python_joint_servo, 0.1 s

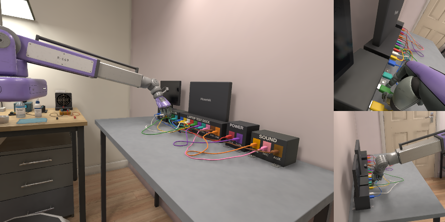R joints -16 79 236 -37 -73 115, 812 111 55, 30 10 -95, 12 -99 -7, 0, tips 15 38 122, 16 60 122, 7 32 70, -8 29 64, -17 31 56. Torso joints 682. Base. Camera 419 -914 248, 34 93 -14, 94 -34 5
arm.servo_j([-0.286, 1.383, 0.236, -0.654, -1.268, 2.015])
arm.gripper.move(0.000)
arm.move_thumb(0.015, 0.038, 0.122)
arm.move_index(0.016, 0.060, 0.122)
arm.move_middle(0.007, 0.032, 0.070)
arm.move_ring(-0.008, 0.029, 0.064)
arm.move_little(-0.017, 0.031, 0.056)
torso.move(0.682)
base.move(0.000, 0.000, 0.000)

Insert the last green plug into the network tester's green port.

arm.servo_j([-0.287, 1.385, 0.242, -0.653, -1.271, 2.018])
arm.move_thumb(0.022, 0.069, 0.105)
arm.move_index(0.022, 0.029, 0.108)
arm.move_middle(0.007, 0.032, 0.069)
arm.move_ring(-0.008, 0.029, 0.063)
arm.move_little(-0.016, 0.031, 0.057)
